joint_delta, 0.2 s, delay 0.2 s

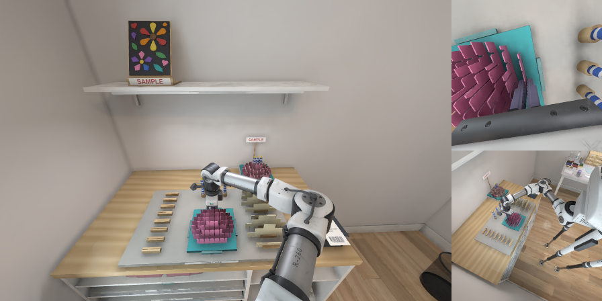R joints 46 92 -97 101 -90 83 -35, 751 38 55, 0 0 -100, 100 0 0, 5. Torso joints 676. Base. Camera 261 -3 654, 87 -3 -49, -4 -100 0

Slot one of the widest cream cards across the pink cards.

R501511512500513510498502 B500500500
